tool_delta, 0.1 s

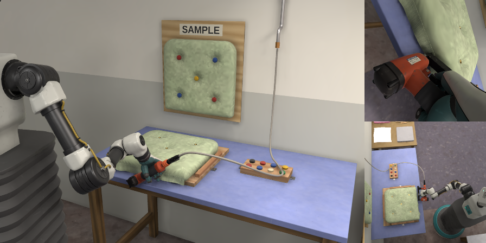R -124 731 1331, 31 91 -28, 22 22 95, 24, tips 25 40 90, 20 114 120, 6 45 83, -11 43 77, -25 43 60. Base. Camera 749, 0 32 95, 100 1 0

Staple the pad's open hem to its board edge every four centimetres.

R491510492500500504485t494506489i497504498m501496485r501497481l507490500 B500500500
